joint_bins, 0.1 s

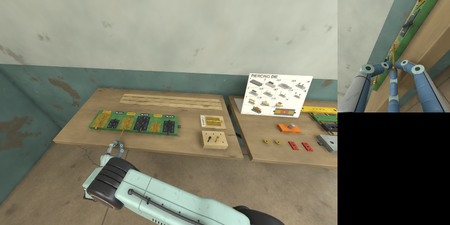R joints -59 75 73 -105 90 -28, 485 425 881, 95 -31 1, 1 0 -100, 7, tips 0 -11 146, 10 6 146, -10 6 146. Torso joints 285. Base. Head -12 46. Camera 51 194 1538, 68 -14 -72, -20 -98 0

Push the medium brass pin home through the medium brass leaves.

129 128 128 127 128 128 22 128 128 128 128 128 128 128 128 128 128 128 128 128 128 128
